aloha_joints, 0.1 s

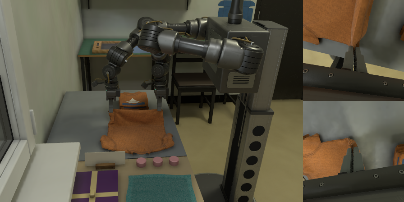R joints 95 -8 -126 57 -56 21 -23, 619 -14 93, 4 5 -100, 7 -100 -5, 3. L joints 99 -14 -118 105 -63 3 31, 370 -30 94, 0 7 -100, 6 -100 -7, 4. Torso joints 730. Base. Camera 496 1294 770, -6 -90 -43, -100 5 3
[1.729, -0.239, -2.052, 1.839, -1.096, 0.054, 0.537, 0.04, 1.650, -0.136, -2.194, 1.002, -0.986, 0.370, -0.393, 0.03, 0.730, 0.000, 0.000, 0.000]

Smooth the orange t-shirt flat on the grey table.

[1.696, -0.275, -2.078, 1.782, -1.069, 0.037, 0.521, 0.06, 1.623, -0.127, -2.219, 0.976, -0.978, 0.383, -0.420, 0.00, 0.729, 0.000, 0.000, -0.001]
